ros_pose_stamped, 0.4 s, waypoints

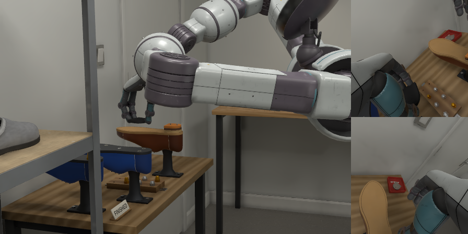R 641 -396 287, 0 1 -100, 52 -86 0, 70, tips 21 12 153, 30 103 154, 6 103 154. L 688 -129 259, -1 -1 -100, -85 53 0, 48, tips 21 -23 153, 31 -91 155, 7 -92 154. Base. Camera 411 1650 567, 9 -98 -17, -100 -9 -1
right_pose: {position: {x: 0.6409, y: -0.3964, z: 0.2874}, orientation: {x: -0.963, y: -0.268, z: -0.003, w: 0.003}}
right_gripper: {position: 0.0703}
right_thumb: {thumb_x: 0.0214, thumb_y: 0.0124, thumb_z: 0.1531}
right_index: {index_x: 0.0301, index_y: 0.1033, index_z: 0.1543}
right_middle: {middle_x: 0.0061, middle_y: 0.1030, middle_z: 0.1544}
left_pose: {position: {x: 0.6879, y: -0.1286, z: 0.2591}, orientation: {x: 0.483, y: -0.876, z: 0.001, w: 0.003}}
left_gripper: {position: 0.0480}
left_thumb: {thumb_x: 0.0208, thumb_y: -0.0233, thumb_z: 0.1532}
left_index: {index_x: 0.0307, index_y: -0.0911, index_z: 0.1546}
left_middle: {middle_x: 0.0070, middle_y: -0.0924, middle_z: 0.1545}
base: {forward: 0.0000, left: 0.0000, turn_left: 0.000}

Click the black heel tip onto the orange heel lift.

right_pose: {position: {x: 0.6862, y: -0.4687, z: 0.3382}, orientation: {x: -0.963, y: -0.268, z: -0.004, w: 0.001}}
right_gripper: {position: 0.0704}
right_thumb: {thumb_x: 0.0218, thumb_y: 0.0123, thumb_z: 0.1530}
right_index: {index_x: 0.0299, index_y: 0.1036, index_z: 0.1540}
right_middle: {middle_x: 0.0062, middle_y: 0.1030, middle_z: 0.1543}
left_pose: {position: {x: 0.6482, y: -0.2193, z: 0.2555}, orientation: {x: 0.543, y: -0.840, z: 0.000, w: 0.004}}
left_gripper: {position: 0.0331}
left_thumb: {thumb_x: 0.0276, thumb_y: -0.0773, thumb_z: 0.1322}
left_index: {index_x: 0.0290, index_y: -0.0548, index_z: 0.1425}
left_middle: {middle_x: 0.0063, middle_y: -0.0714, middle_z: 0.1479}
base: {forward: 0.0000, left: 0.0001, turn_left: 0.000}
